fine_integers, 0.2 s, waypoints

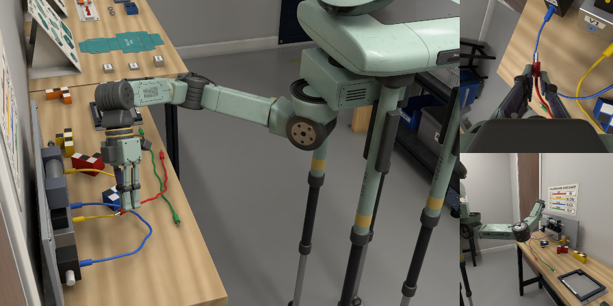R 744 108 140, 4 51 -86, 52 -74 -42, 13. Base. Camera 860 1127 973, -28 -78 -57, -95 32 2
74351,10829,14049,-25333,-7020,-2437,1273,0,0,0

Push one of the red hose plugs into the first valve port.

76493,9993,13805,-25374,-4697,-2516,0,-2,-1,0
